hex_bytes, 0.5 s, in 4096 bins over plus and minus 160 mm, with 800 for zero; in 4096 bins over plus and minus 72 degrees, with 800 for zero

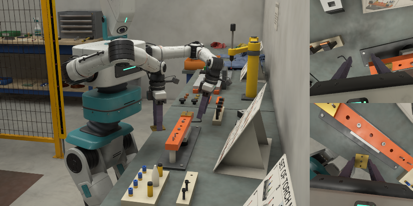R 6 551 1529, 0 100 0, 21 0 -98, 50. L 221 567 1742, -23 97 9, -34 0 -94, 76. Base. Camera 649, 0 28 96, 100 1 0

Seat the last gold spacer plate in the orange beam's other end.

8C1CBB5CA8017FE3ADB06800800800800800800690800800800
